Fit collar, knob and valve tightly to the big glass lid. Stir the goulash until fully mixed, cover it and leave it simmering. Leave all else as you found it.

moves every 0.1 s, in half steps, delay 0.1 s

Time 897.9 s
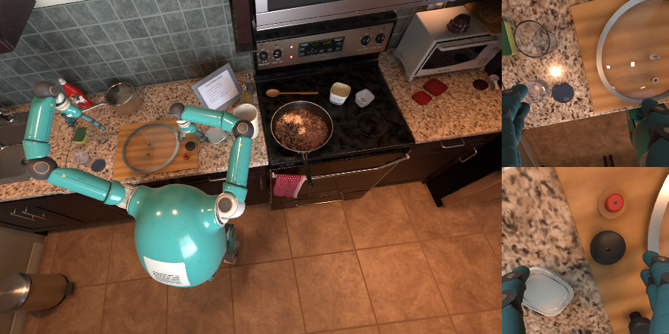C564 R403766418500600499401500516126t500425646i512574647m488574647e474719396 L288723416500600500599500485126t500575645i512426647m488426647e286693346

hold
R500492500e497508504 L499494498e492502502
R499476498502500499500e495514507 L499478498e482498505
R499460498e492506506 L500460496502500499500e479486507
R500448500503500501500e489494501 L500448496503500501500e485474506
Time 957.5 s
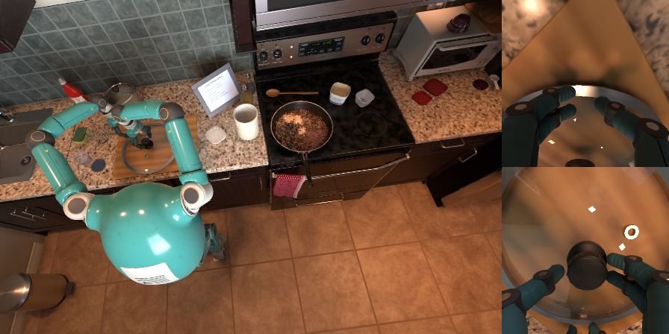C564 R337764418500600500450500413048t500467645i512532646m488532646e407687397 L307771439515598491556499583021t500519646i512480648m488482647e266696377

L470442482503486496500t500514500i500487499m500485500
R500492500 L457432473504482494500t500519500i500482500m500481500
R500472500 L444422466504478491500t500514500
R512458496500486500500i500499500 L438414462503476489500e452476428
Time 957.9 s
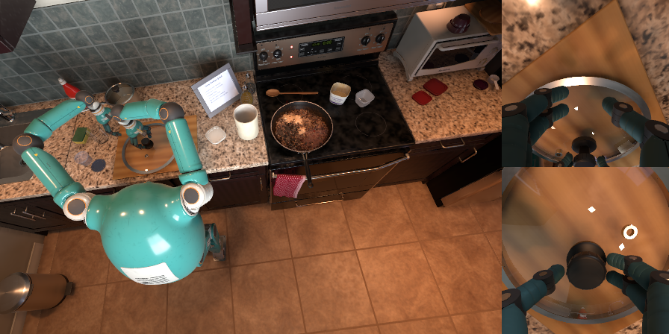C564 R337763418500600500451499413048t500467645i512532646m488532646e407685396 L299757435519598496546495588051t500534646i512467647m488467647e257690366

R537466488500456500500t500506499i500495499m500495499 L438412462501474488500e459478429
R561482480500428500500t500501500i500499500m500499500 L438412462501474488500
R579498475500406500500t500505500i500496500m500496500 L438412462502474490500
R588508470500394500500t500516496i500487497m500487497 L436414463501476488500
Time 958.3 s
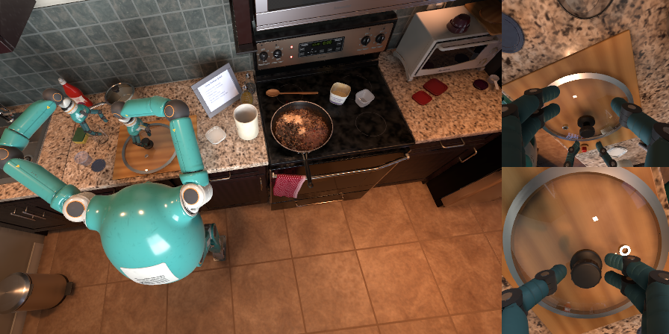C564 R346756415499600500488500401043t500470645i512530646m488530646e421683397 L285737426528596503527489596060t500539646i512462647m488462647e248687351

R590510469499390498500t500501500i500499500m500499500e594512508 L437416465500476487500
R590510469499388498500t500496501i500502501m500502501e593514502 L445424468501478488500
R590510469497388499500e595518496 L459442474501484493500
R590508469497390499500e596518489 L476464483500490496500
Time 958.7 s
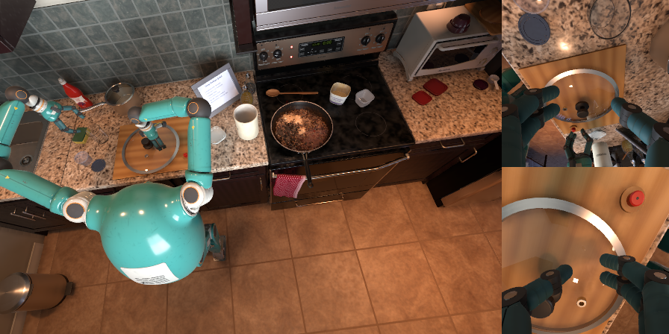C564 R364758409499600501557501418035t500474644i512526646m488526646e437685398 L274721420535593509510487599060t500539646i512462647m488462647e245687343

R590512469499390498500e594524485 L488486495
R580506472499398498500e583522482
R563506479497420499500e562522484
R540504486497446499500e538512487
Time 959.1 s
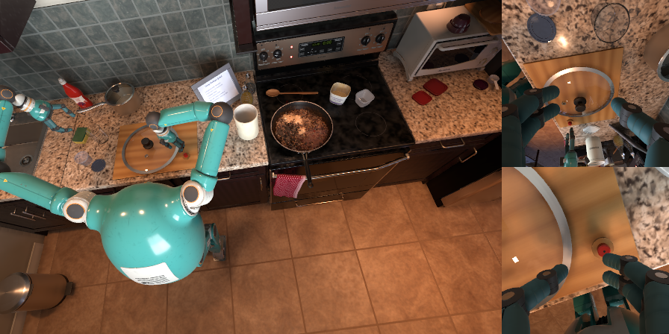C564 R385760402499600501600501492039t500471645i512528646m488528647e461690394 L271716418536593511506486599060t500539646i512462647m488462647e244687341

R520504494499474498500
hold
hold
hold
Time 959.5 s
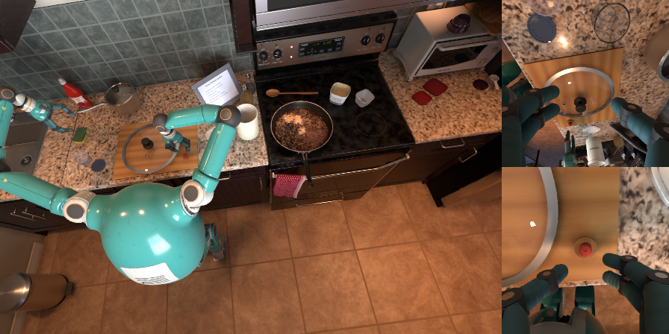C564 R389761401500600500600500510039t500471645i512528646m488528647e463691393 L270716418536593510506487599060t500539646i512462647m488462647e244688341

R496524502
R493548504t500506499i500495499m500495499
R493554504t500502500i500497500m500497500
R495548503t500506499i500495499m500494499
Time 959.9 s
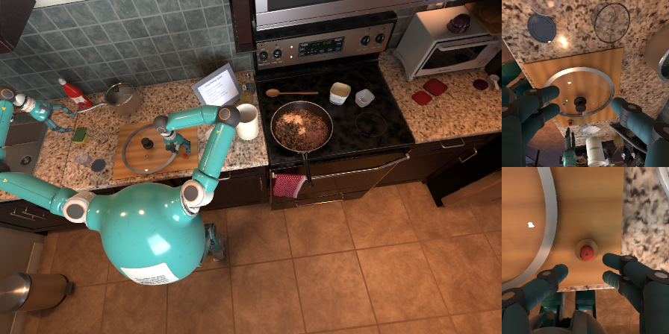C564 R388767401500600500600500509035t500474645i512526646m488526646e461695396 L270716418536593510506487599060t500539646i512462647m488462647e244688341

R498540501t500514496i500488497m500488497
R500532500t500499501i500501501m500501501
R500518500500500500500
hold
